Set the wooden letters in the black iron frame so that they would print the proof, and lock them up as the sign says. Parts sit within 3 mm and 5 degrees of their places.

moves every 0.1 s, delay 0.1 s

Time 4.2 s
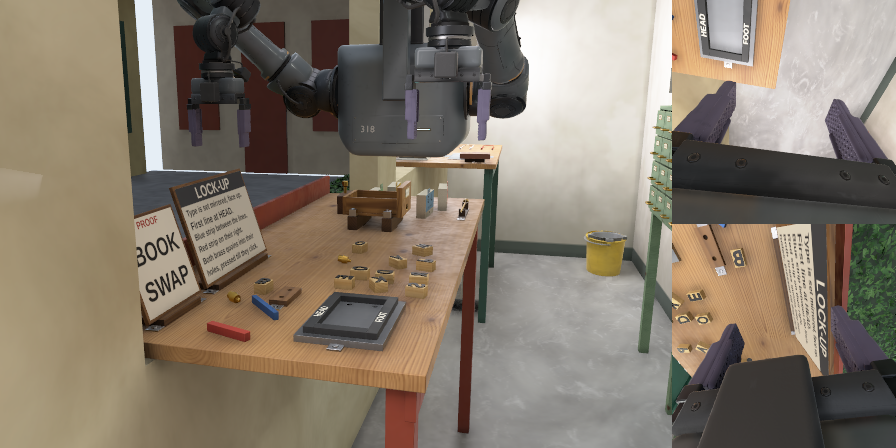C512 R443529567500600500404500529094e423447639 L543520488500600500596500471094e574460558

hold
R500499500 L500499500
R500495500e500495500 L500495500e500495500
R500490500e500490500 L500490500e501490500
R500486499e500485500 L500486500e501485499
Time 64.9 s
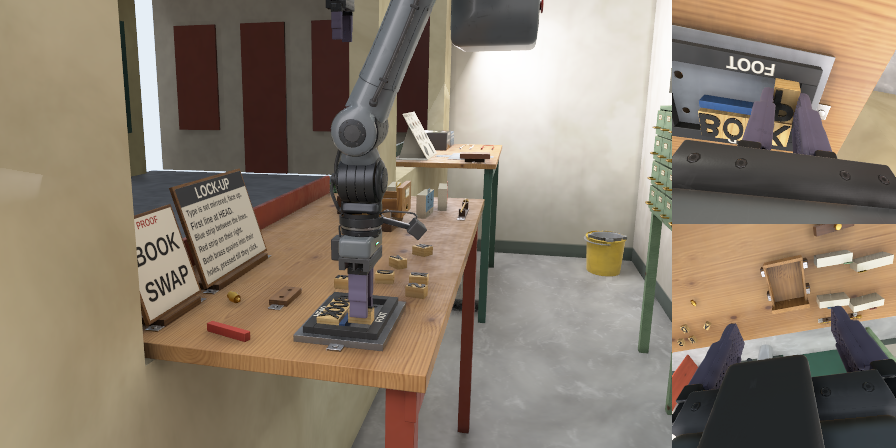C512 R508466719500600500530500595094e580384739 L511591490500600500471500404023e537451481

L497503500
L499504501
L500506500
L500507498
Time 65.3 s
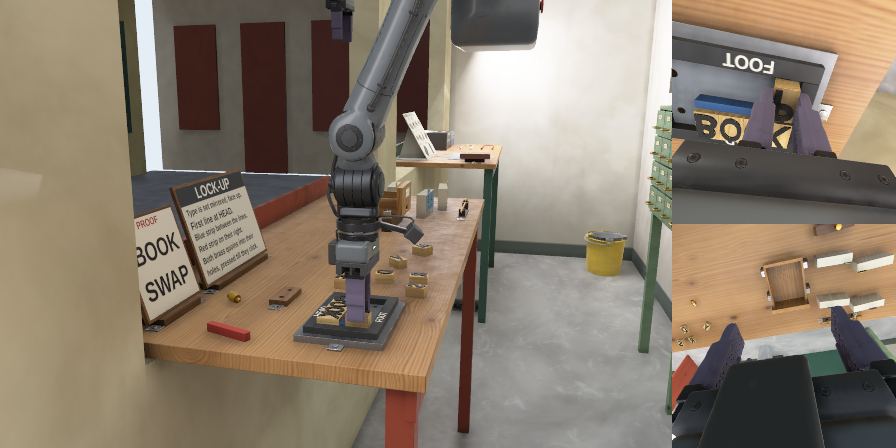C512 R508466719500600500530500595094e580384739 L510593491500600500471500404023e537453481

L500506497
L501503498
L501501499
hold
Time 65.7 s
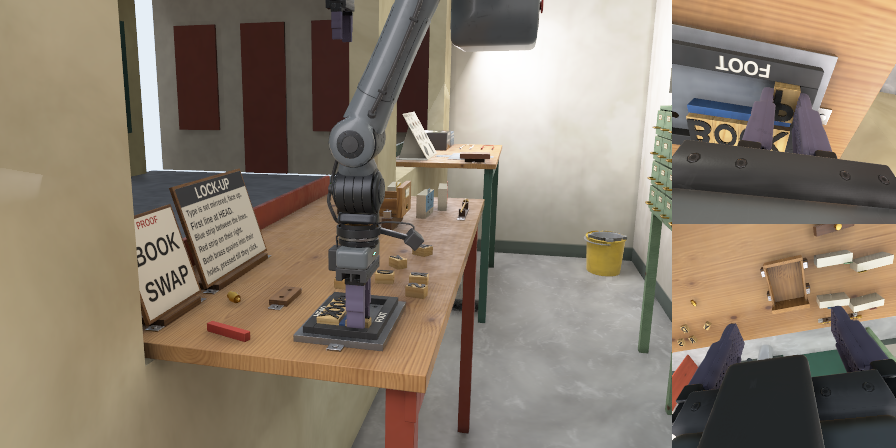C512 R508466719500600500530500595094e580384739 L510595490500600500471500404023e537455481

hold
L500501500500500500510
L500501500500500500509
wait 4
L500496500
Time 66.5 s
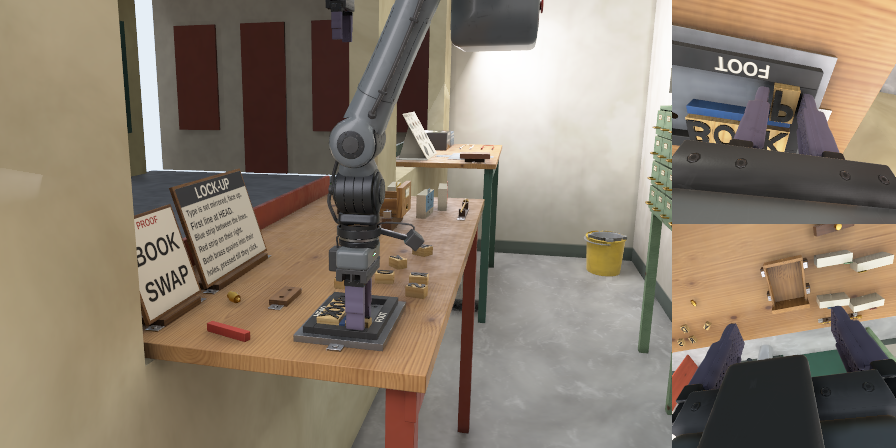C512 R508466719500600500530500595094e580384739 L510595490500600500471500404032e537455481

L500489501
L499483504
L497481510500502500500
L494486524501505500506
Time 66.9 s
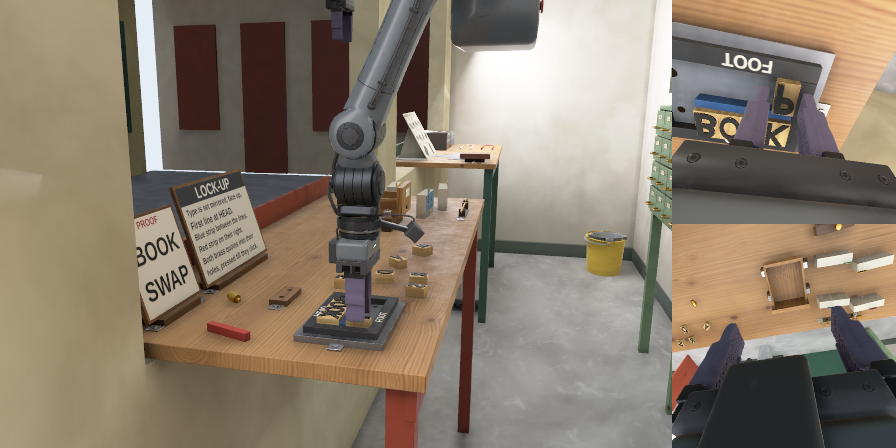C512 R508466719500600500530500595094e580384739 L510591490500600500471500404032e537451481

L489494542500508500500
L486500554500511500500
L485502558500512500500
L486501557500512500500e489528510
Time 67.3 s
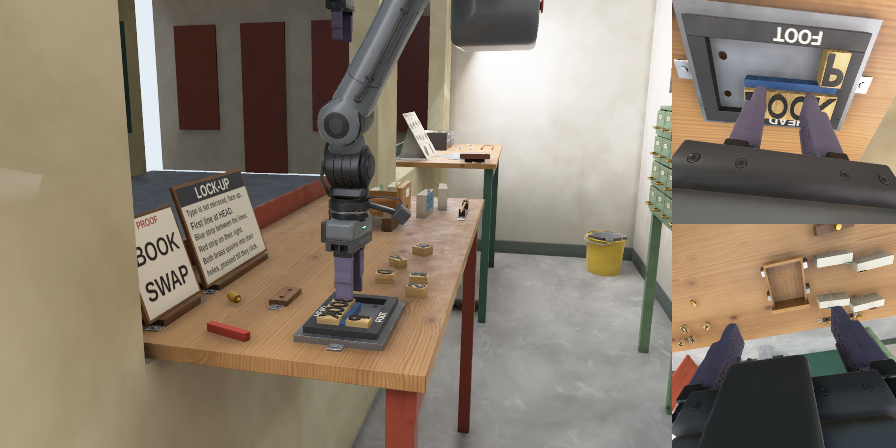C512 R508466719500600500530500595094e580384739 L506587507500600501460500408038e536453481

L490501559500512500500e486529513
L496501559500513500500
L505502558500513499500
L512502557500513500500
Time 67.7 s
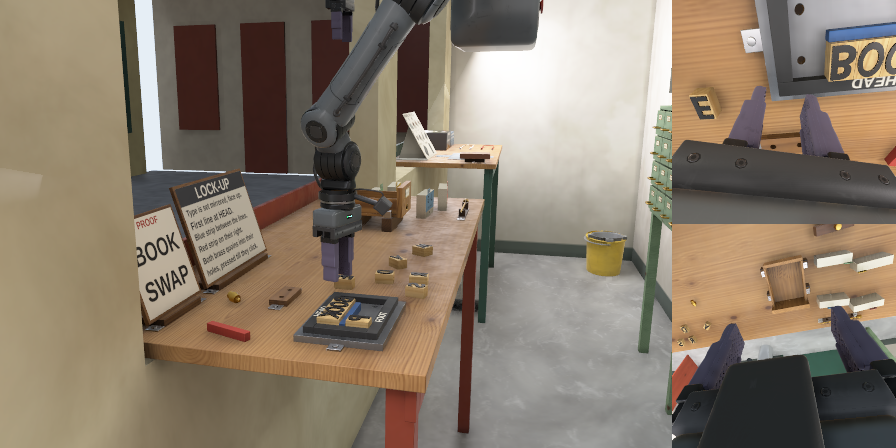C512 R508466719500600500530500595094e580384738 L502587533500600500443500418038e531465487

L518502557500513500500
L524502554500513500500
L527501553500513500500
L530501551500512500500
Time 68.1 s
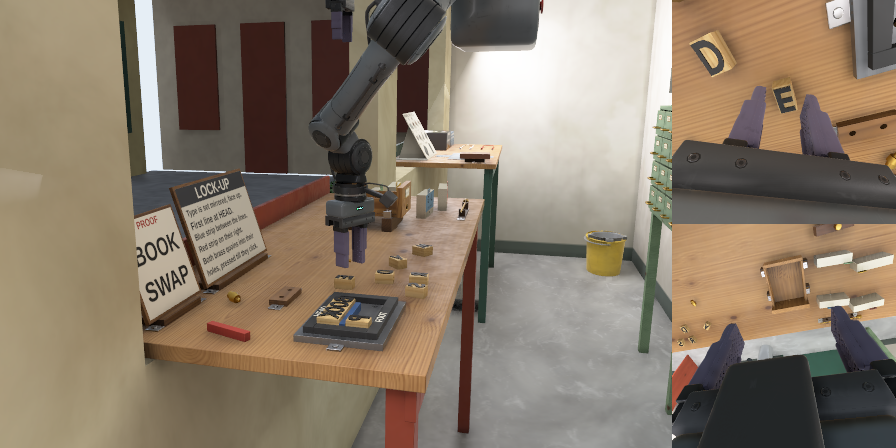C512 R508466719500600500530500595094e580384738 L510588558500600500428500431038e527479495

L533502550500512500500
L534502547500512500500e494531532
L535501545500512500500
L531501539500510500500
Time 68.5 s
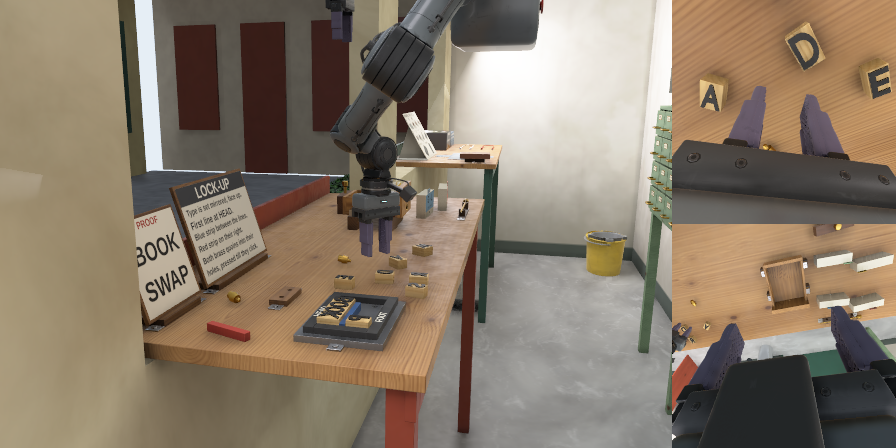C512 R508466719500600500530500595094e580384738 L525589580500600500416500446038e525494507

L527501530500508500500
L517501519500505500500
L508500508
hold
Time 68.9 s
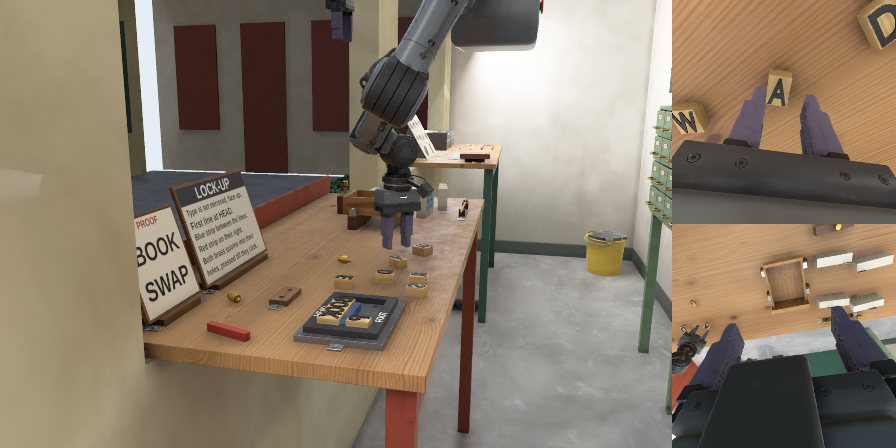C512 R508466719500600500530500595094e580384738 L536589593499600501410500457038e526503519

hold
hold
L500510500500499500500
L500520501500498500500
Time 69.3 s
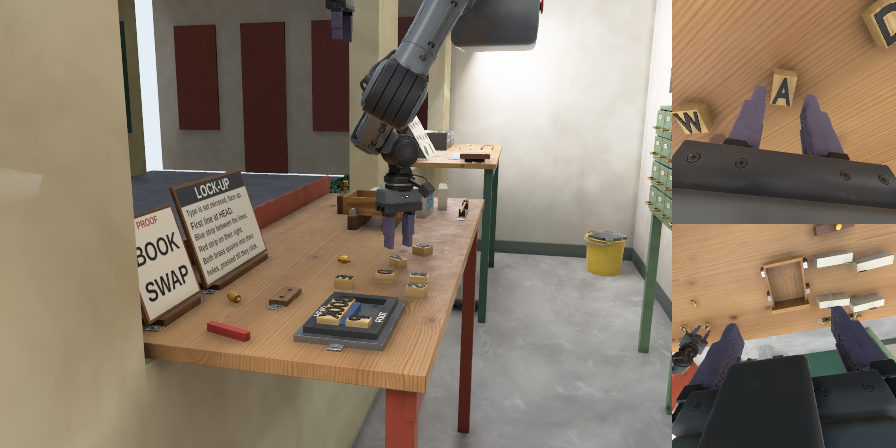C512 R508466719500600500530500595094e580384738 L537589594500600501410500457038e526504520

L500522501500498500500
L499518501500499500462
L500510500
hold
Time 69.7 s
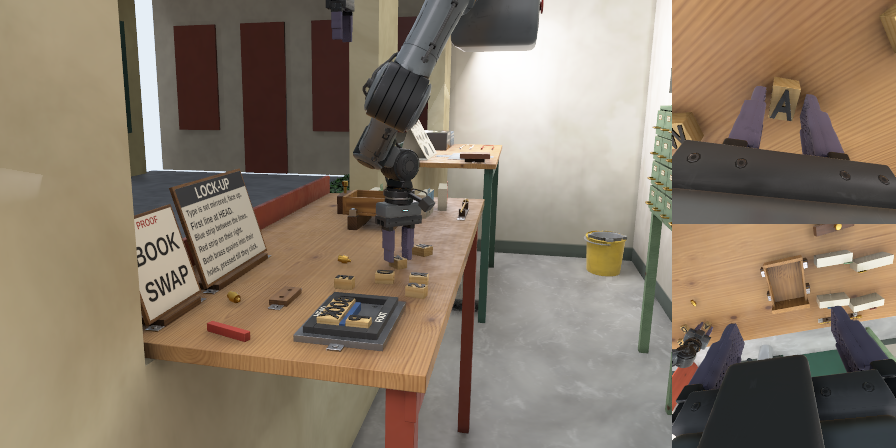C512 R508466719500600500530500595094e580384739 L537598594500600500411500455038e528505520

L500500499
hold
hold
L500497500
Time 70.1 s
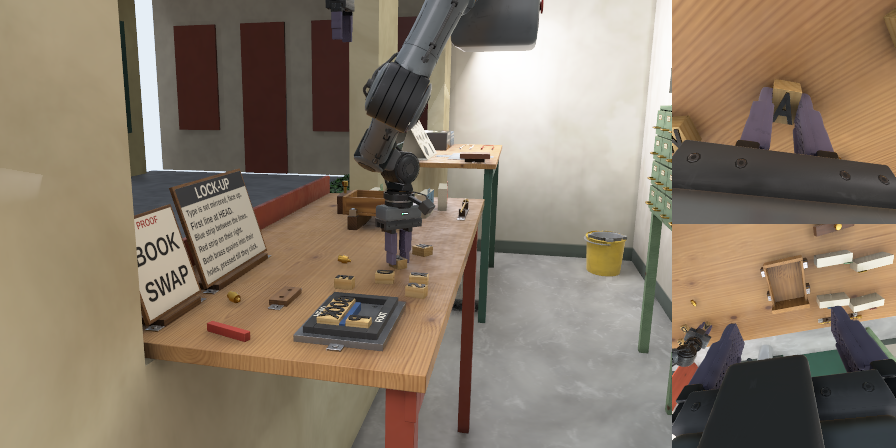C512 R508466719500600500530500595094e580384738 L537598594500600500411500455025e528505520

L500485500
L498473499500501500500e495497499
L491474491500507500500e490490495
L481480481499515500500
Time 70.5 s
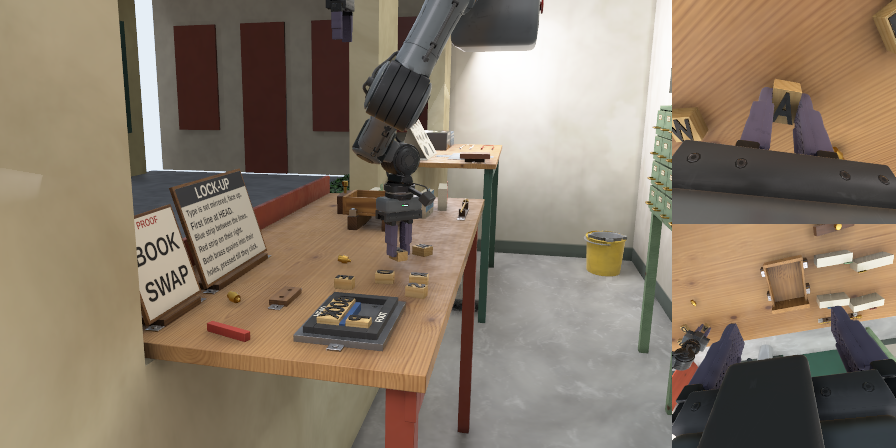C512 R508466719500600500530500595094e580385738 L537592594500600501410500456025e527504519

L469489469499525500500
L461497461500532500500
L458500456500535500500
L459501455500536500500
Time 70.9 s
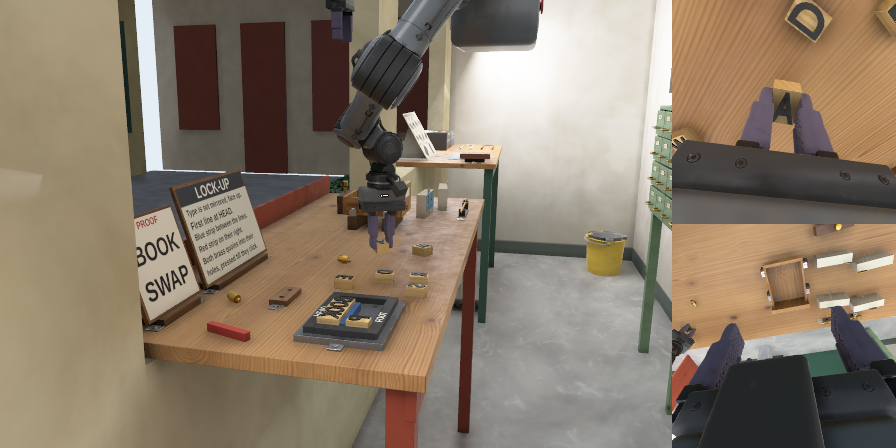C512 R508466719500600500530500595094e580385739 L524587581500600500401500490025e521493510

L465501451500538500500
L472500447500540500500
L482500443500541500500
L490501441501541500500
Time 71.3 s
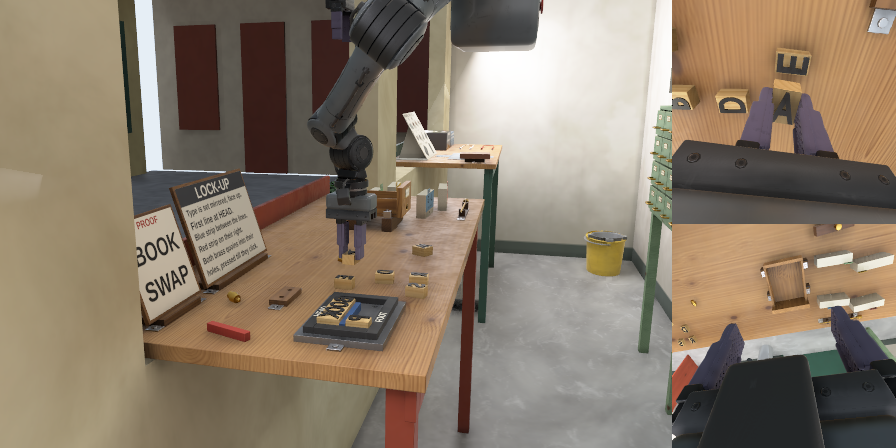C512 R508466719500600500530500595094e580385739 L508587560500600500411500546025e522477497

L498501440500541500500
L503500439500541500500
L508500440500540500500
L511500440500539500500
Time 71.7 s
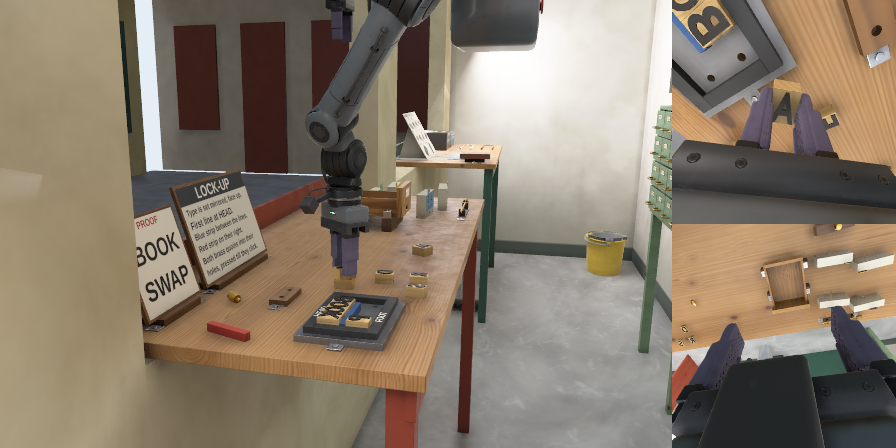C512 R508466719500600500530500595094e580385739 L505587533501600500454500589025e529463487

L514501442500537500500
L515500446500535501500
L515500455500529500500
L511500467500521500500
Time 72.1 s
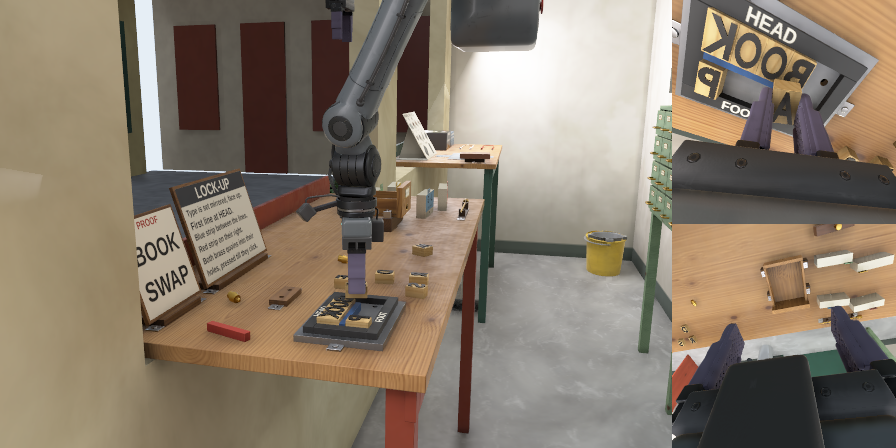C512 R508466719500600500530500595094e580385739 L511587508500600500509500600025e535451481

L506500484500511500500
L502500495
L500500500500501500500
hold
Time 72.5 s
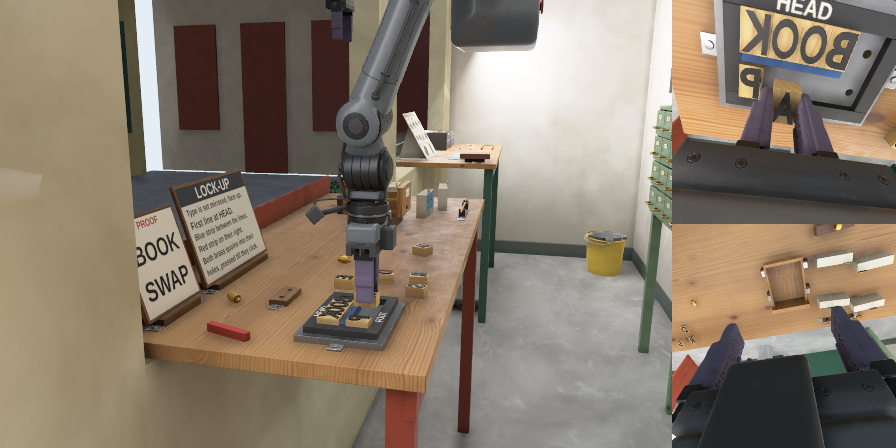C512 R508466719500600500530500595094e580385738 L514587498500600500529500596025e537448480

hold
L500507501
L499512501
L498511502
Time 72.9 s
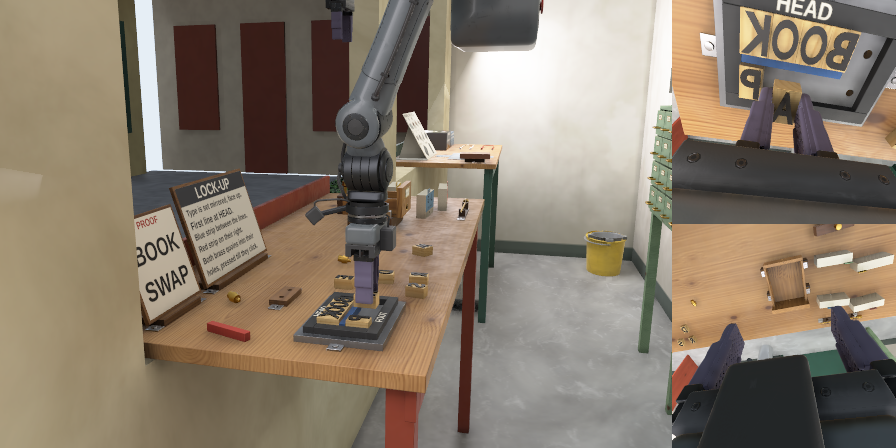C512 R508466719500600500530500595094e580384738 L514588498500600500529500596025e537449481

L497507501
L497504500
L497503501
L498504501
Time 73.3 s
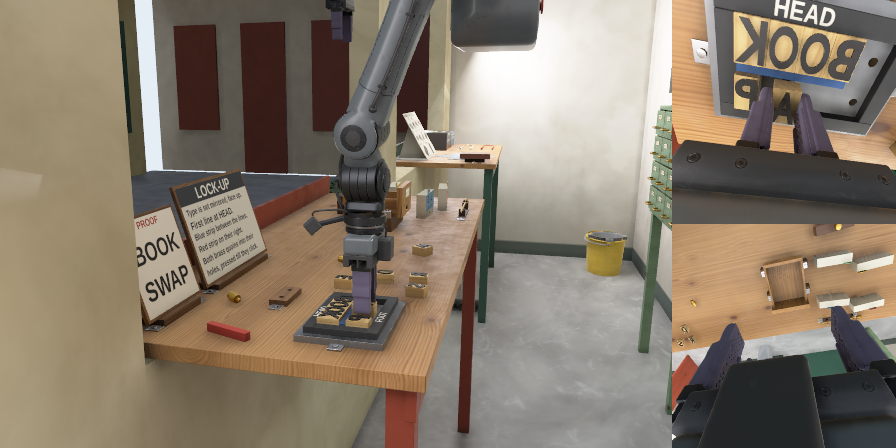C512 R508466719500600500530500595094e580384738 L513592499500600500529500596025e536452481

L499506501
L500507500
L500506499
hold
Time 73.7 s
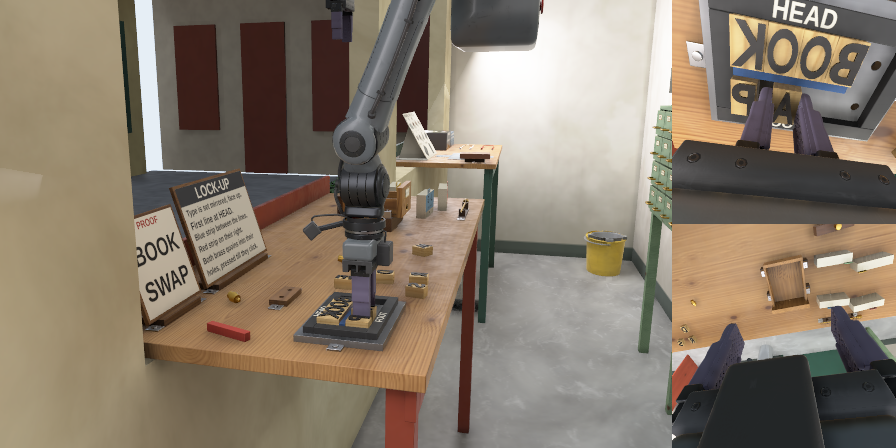C512 R508466719500600500530500595094e580384738 L512594499500600500529500596025e535455482

L500501500
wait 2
L500500500500500500510
L500500500500500500504
L500499500
L500492500
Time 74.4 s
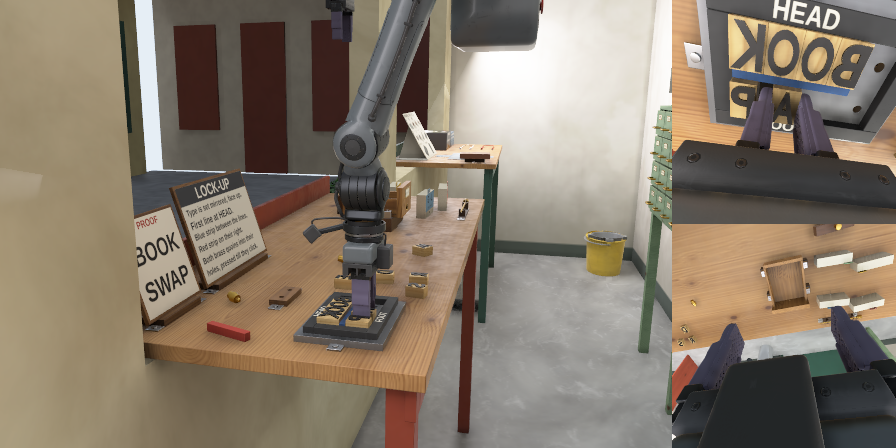C512 R508466719500600500530500595094e580385738 L512595499500600500529500596025e535455482

L499484501
L497481506
L493482515500501500517
L484489532500503500500
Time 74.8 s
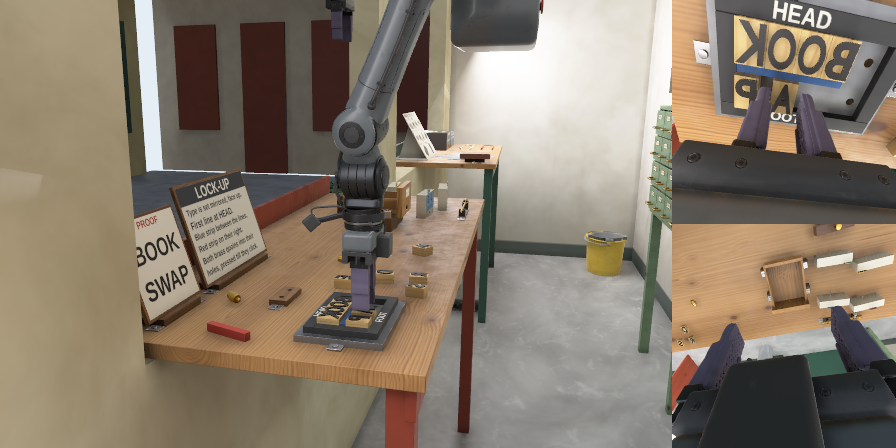C512 R508466719500600500530500595094e580384738 L512590500500600500529500596029e536451481

L477497547500505500500
L474501555500505500500
L473501555500505499500e478527515
L473501554500505499500e475528519
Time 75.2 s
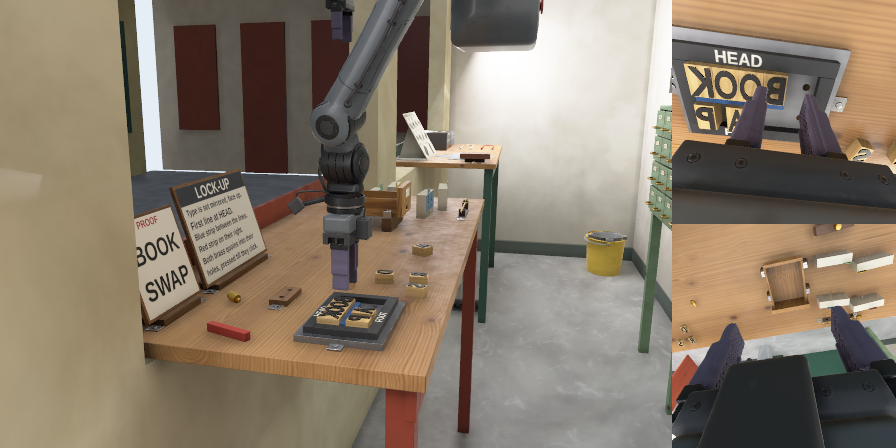C512 R508466719500600500530500595094e580384738 L504587519500600500535500594042e532456484

L473501554500505500500e475528522
L477502556500506500500
L481501558500506500500
L489501559500506500500
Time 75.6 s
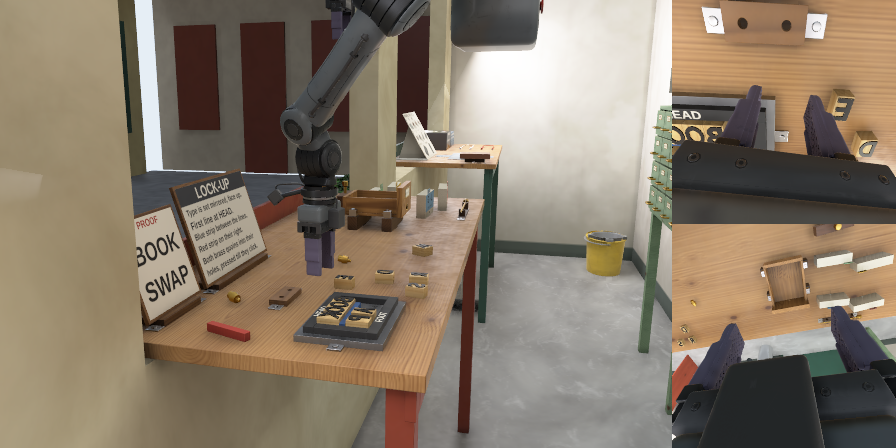C512 R508466719500600500530500595094e580384738 L493587543500600500543500590046e521469494

L499501559500507500500
L511501558500507500500
L520501556500507500500
L529502553500507500500
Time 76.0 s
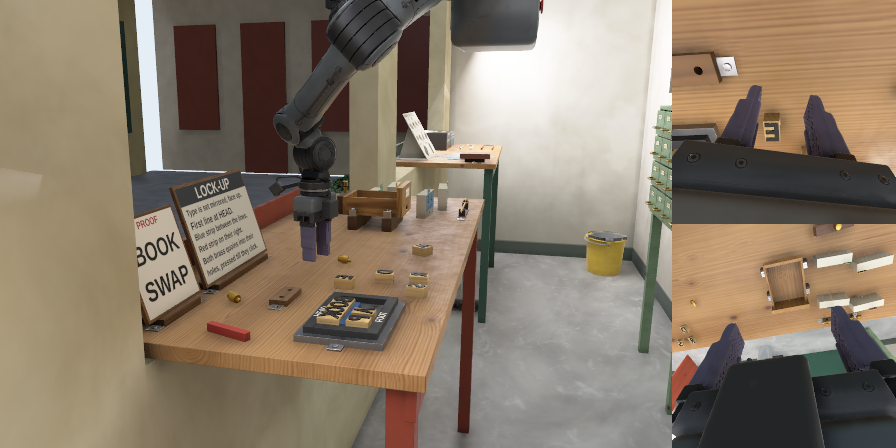C512 R508466719500600500530500595094e580384738 L492588570500600500552500585046e512481508

L535502550500507500500
L541501545500507500500
L544501541500507500500e496520532
L546501539500506500500
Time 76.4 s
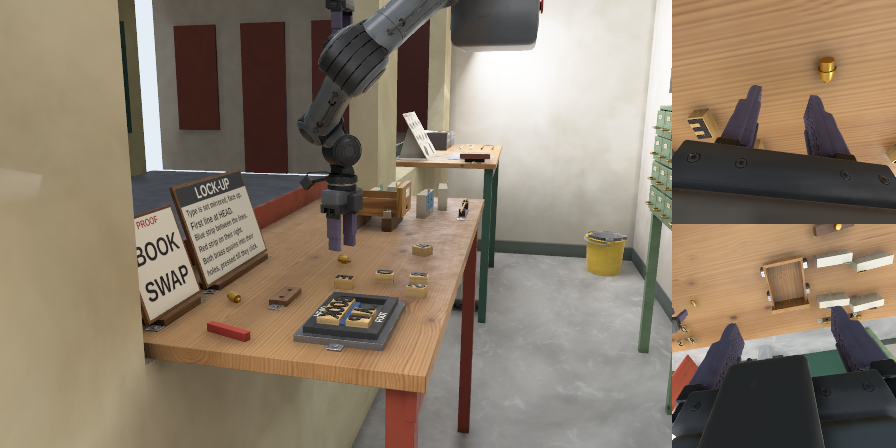C512 R508466719500600500530500595094e580384738 L508588592500600500561500579046e509491522

L548501537500506500500
L551501534500506500500
L552501532500506500500
L552501531500505499500e505517544
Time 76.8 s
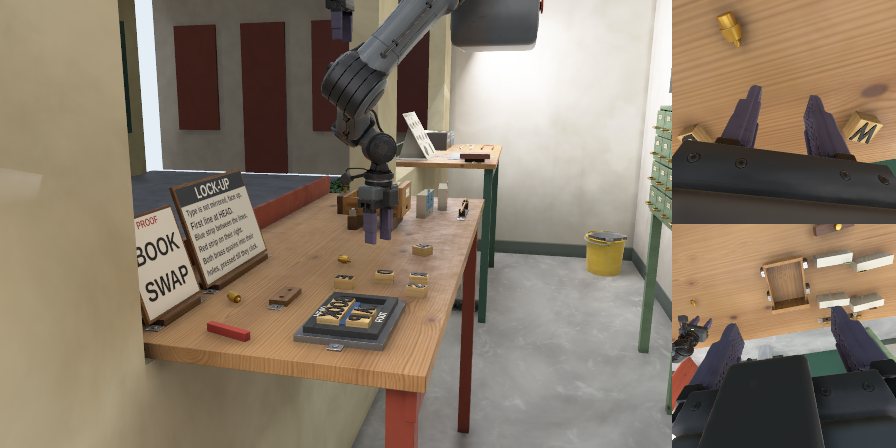C512 R508466719500600500530500595094e580384738 L529589608500600500568500573046e510501538

L552501529500505499500e495507552
L541500523500504500500e492499550
L530500515500503500500e494496540
L516500507500502500500e497497522
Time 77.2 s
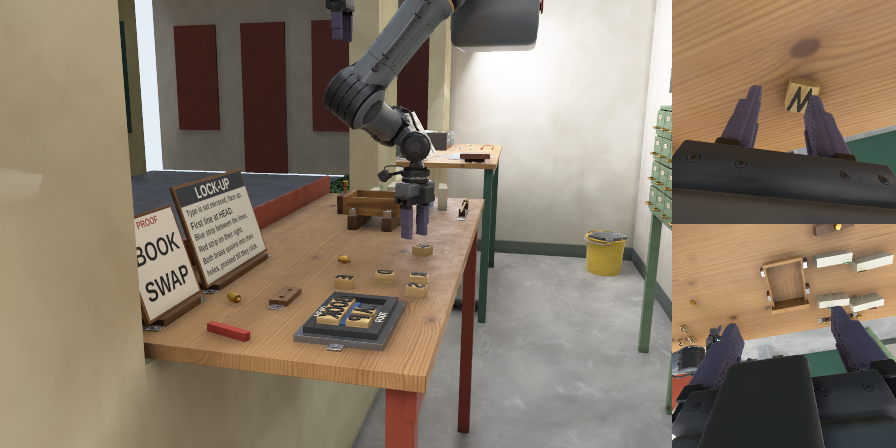C512 R508466720500600500530500595094e580384738 L551589620500600500574500568046e510505559

hold
hold
hold
L499510499
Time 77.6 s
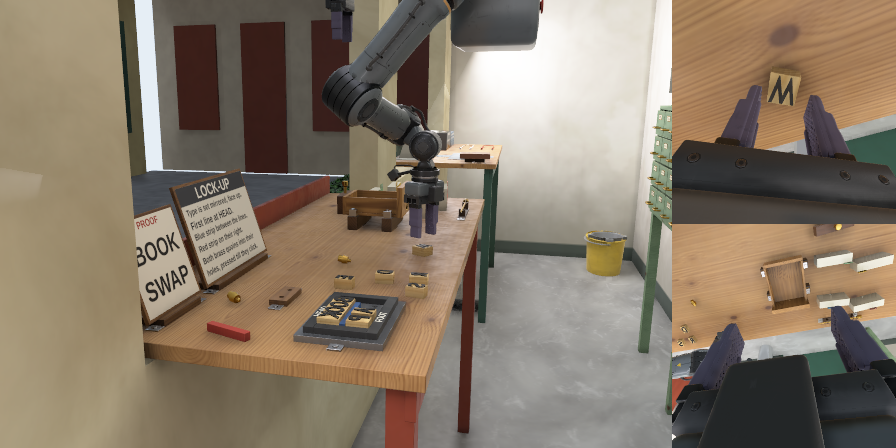C512 R508466719500600500530500595094e580384738 L555589621500600500575500566046e510504564

L499520498
L499522498
L499518500500500500460
L500510501500500500460
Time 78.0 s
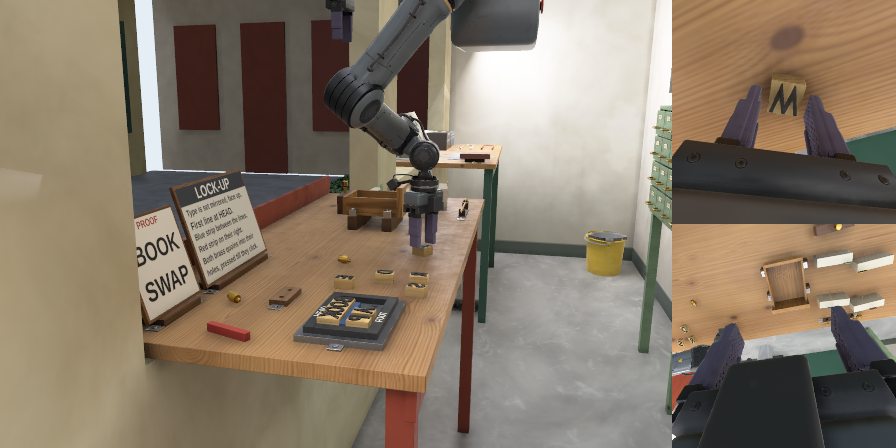C512 R508466719500600500530500595094e580384739 L555596621500600500575500567046e511505563

L501503501500500500460
L500500500
L500500499500500500462
hold
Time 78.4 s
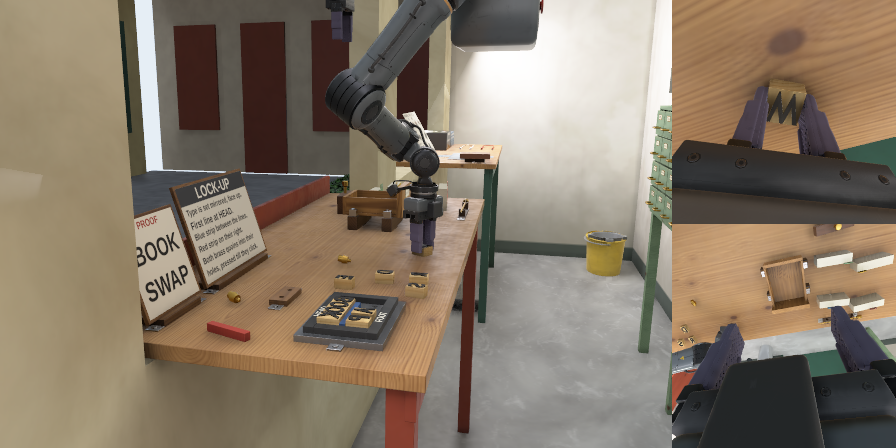C512 R508466719500600500530500595094e580384739 L555598621500600500575500566033e511506563

L500497500
L500485501
L498474500500499500500
L489474495500493500500e489491496
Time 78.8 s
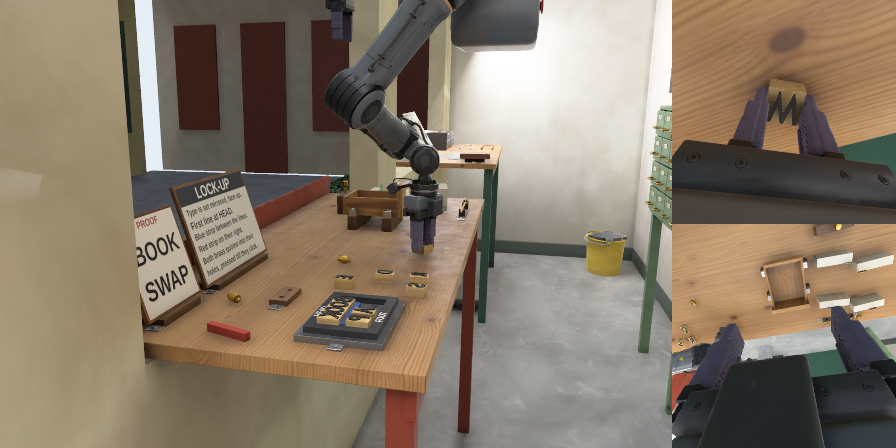C512 R508466719500600500530500595094e580384739 L555596621500600500575500566033e511505563

L478479489500485500500e481483491
L464488482500476500500e482481475
L453497477500468500500e488483459
L448501474500464500500
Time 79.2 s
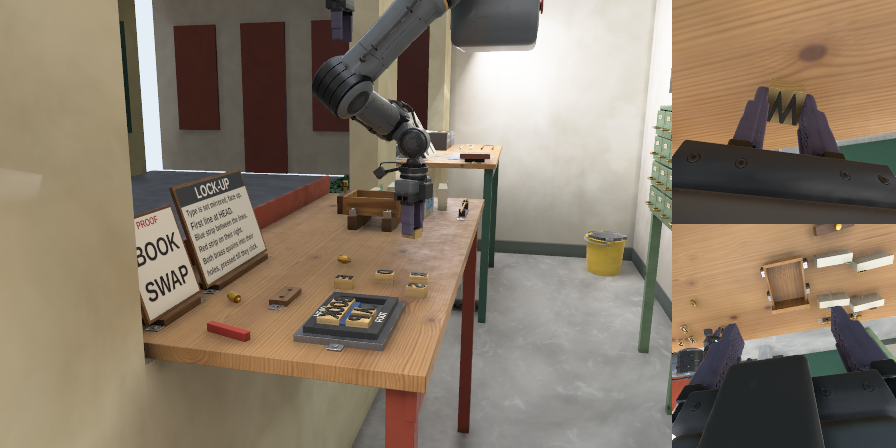C512 R508466720500600500530500595094e580384739 L545586617500600500558500581033e504499557

L447501474500464500500
L447500474500464500500
L448500474500463500500
L450500471500461500500
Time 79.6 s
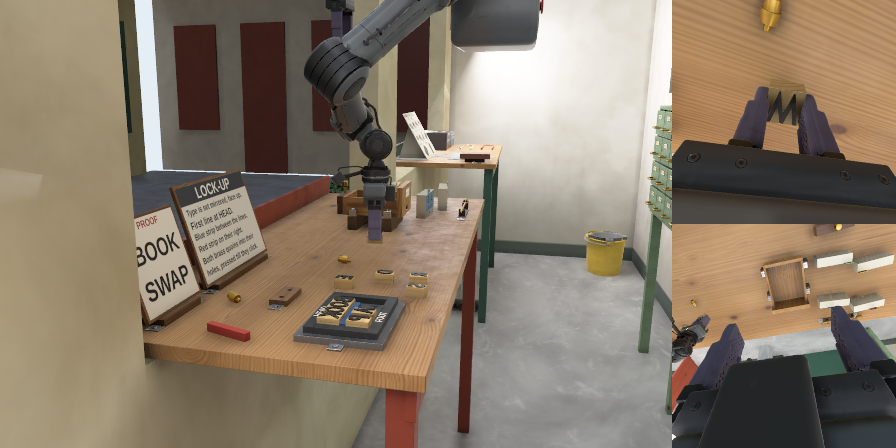C512 R508466719500600500530500595094e580385739 L522587606500600500506500600033e502492538

L454501467500459500500
L463501462500458500500
L472500458500457501500
L481500455500457501500
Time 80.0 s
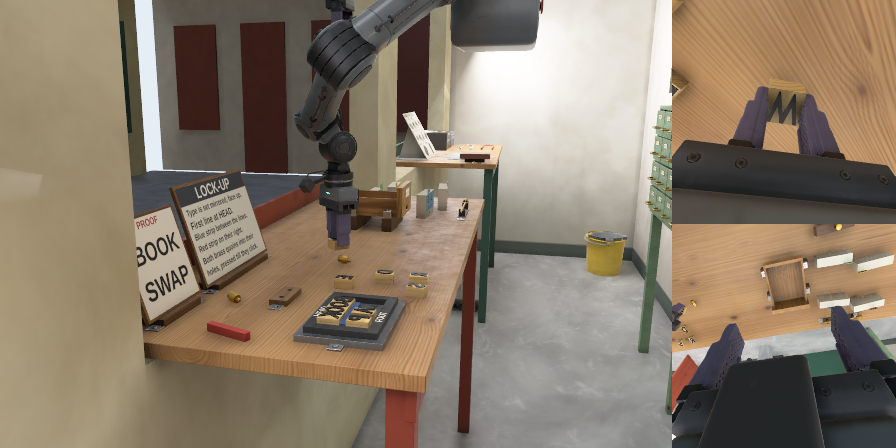C512 R508466719500600500530500595094e580384739 L501587591501600500446500584033e505487523

L488501452500457500500
L495501450500457500500
L501500449500457500500
L507500447500457500500
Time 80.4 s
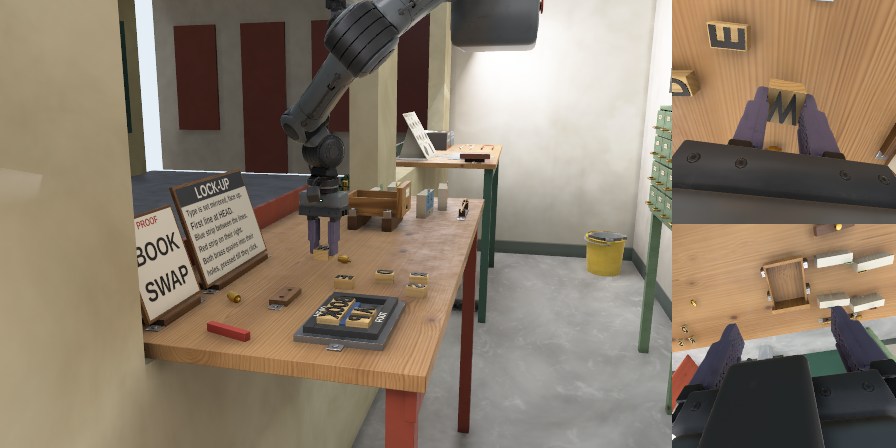C512 R508466719500600500530500595094e580385739 L495587570500600500405500532033e513481507

L512500446500456500500
L516500445500457500500
L520501445500459500500
L523501446500460500500
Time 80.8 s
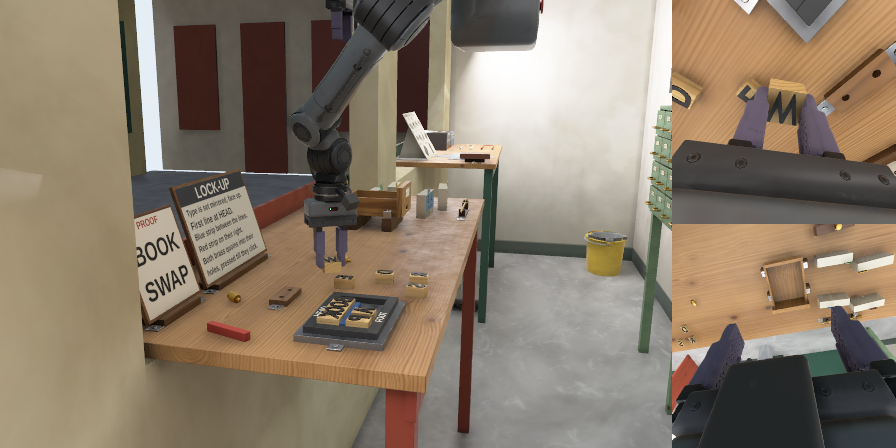C512 R508466719500600500530500595094e580385739 L499587546500600500406500466033e524471492

L525500447500461500500
L526500448500463500500
L526500450500465500500
L522500459500472500500
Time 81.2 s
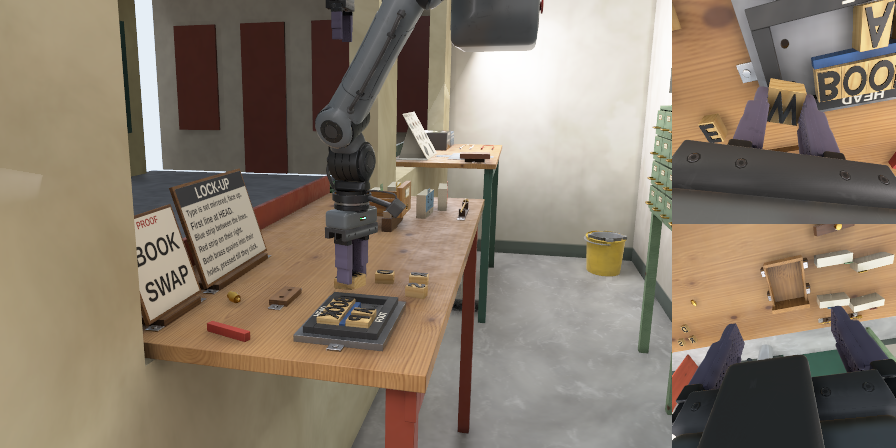C512 R508466719500600500530500595094e580384739 L510587522500600500442500419033e533457483

L515500471500480501500
L508500486500489500500
L503500496
hold
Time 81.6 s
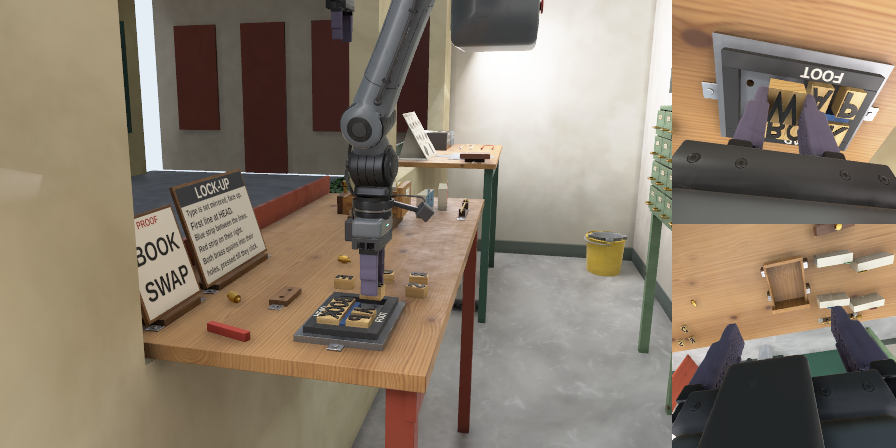C512 R508466719500600500530500595094e580384739 L517587509500600500471500404033e537450481

hold
L500506501
L499512501
L498511501
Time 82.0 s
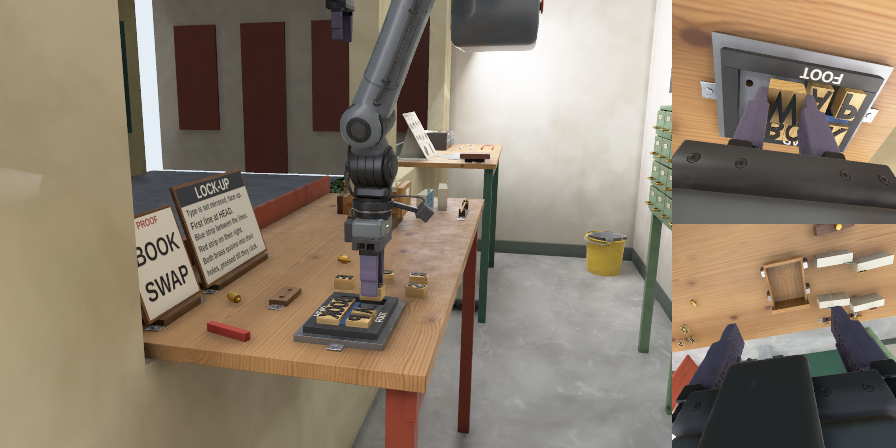C512 R508466719500600500530500595094e580384739 L516588509500600500471500404033e536451481

L497506501
L496504501500499501500
L497503501
L499504500
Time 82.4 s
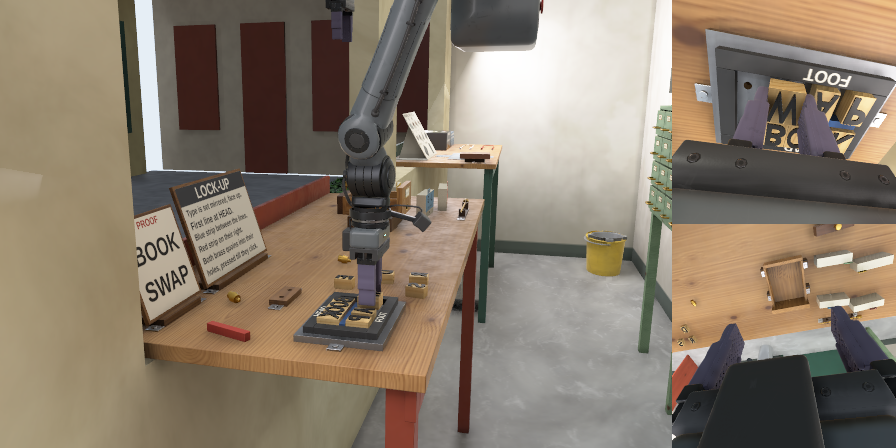C512 R508466719500600500530500595094e580384738 L515592509500600500471500404033e536454482

L500506500
L501506500
L501505499
L501503496
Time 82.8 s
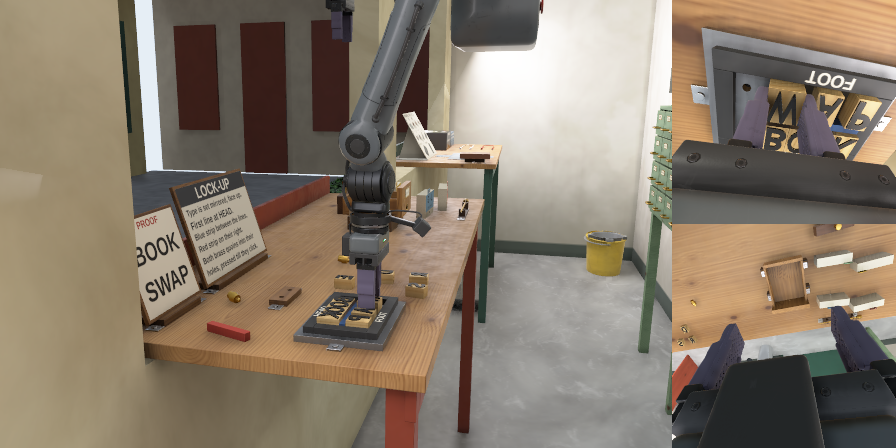C512 R508466719500600500530500595094e580384738 L515594509499600500471500404033e536456482

L500501495
L498501493
L498501493
L498500496
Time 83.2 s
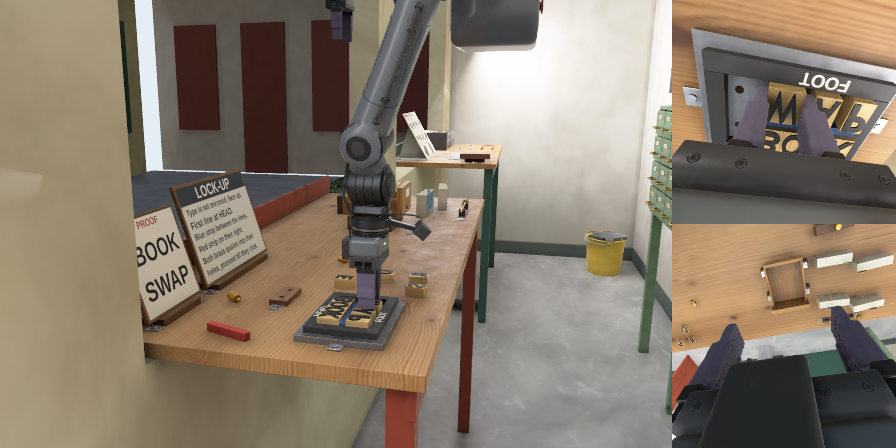C512 R508466719500600500530500595094e580384739 L515595507499600500471500404033e536457482

L499500498
hold
hold
L500500501500500500510
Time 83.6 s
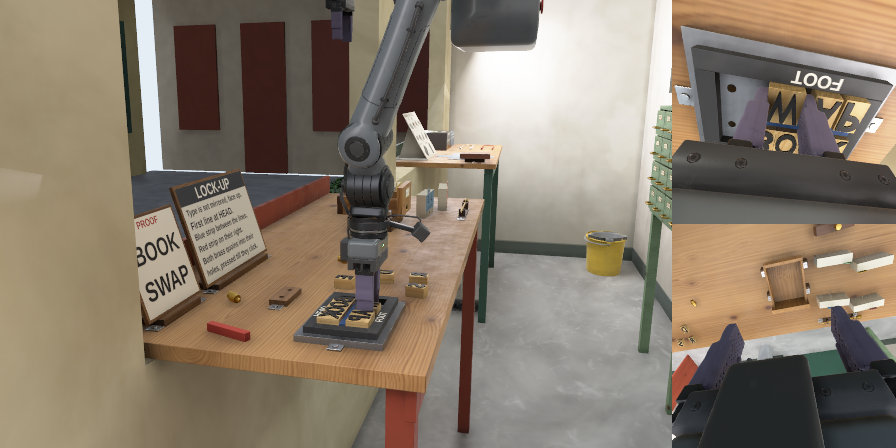C512 R508466719500600500530500595094e580384739 L514595506499600500471500404033e536457482

L500500501500500500504
L500498500
L500491500
L501484501
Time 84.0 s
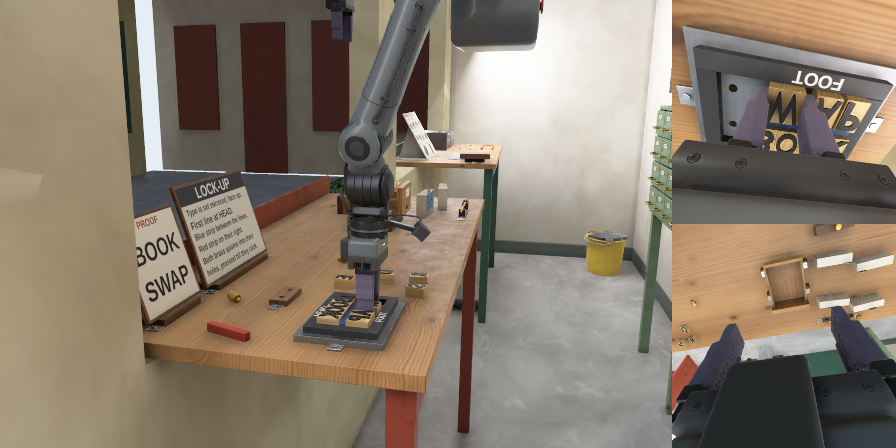C512 R508466719500600500530500595094e580384739 L515594506499600500471500404033e536455482

L503482504500501500500
L508484510500502499500
L517491524500504499500
L525498537500506500500
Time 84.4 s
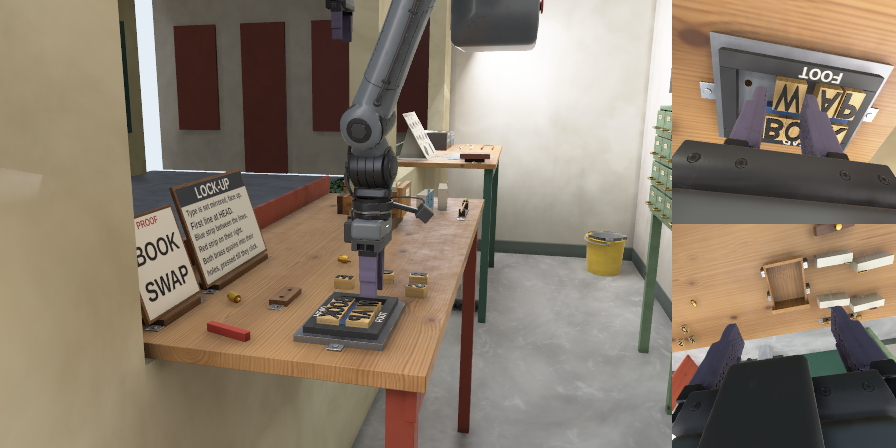C512 R508466719500600500530500595094e580384739 L517587509500600500469500405037e537450481

L531503545500507500500
L531503545500508500500
L531503545500508500500
L530503544500507500500
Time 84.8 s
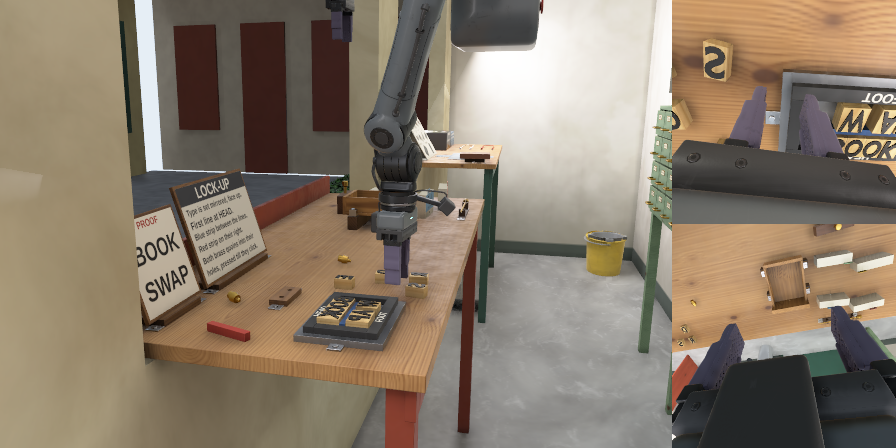C512 R508466719500600500530500595094e580384738 L531588529500600500459500409037e537456482

L524503536500505500500e497522507
L517502524500504500500
L507501512
hold
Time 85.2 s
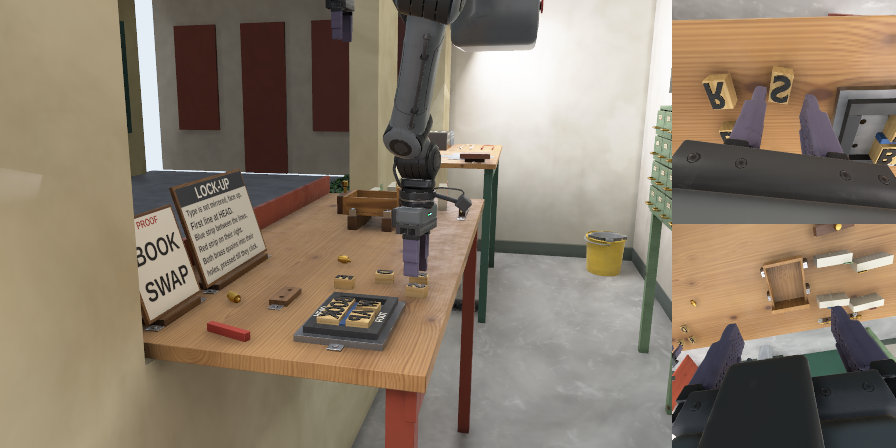C512 R508466719500600500530500595094e580384739 L540589542500600500452499412037e536465484

L500500500
hold
L500501500
L500510500
L499519500500499500500
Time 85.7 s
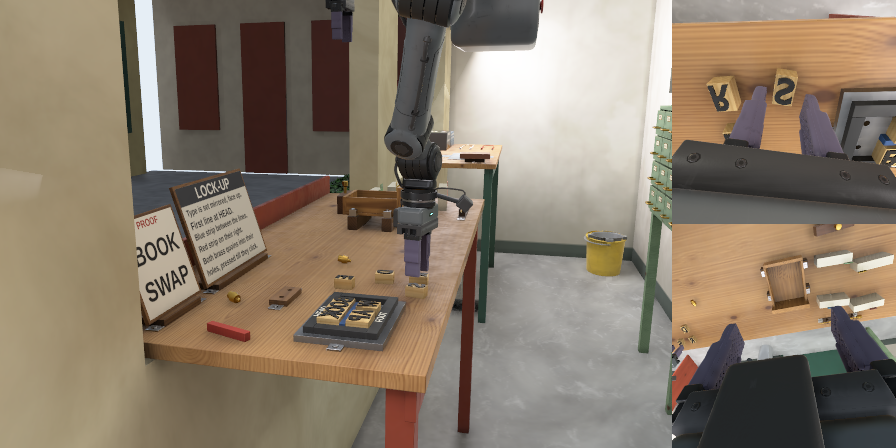C512 R508466719500600500530500595094e580384739 L540591542500600500452499412037e536467485

L500521499
L500518499500499500463
L500510500
hold
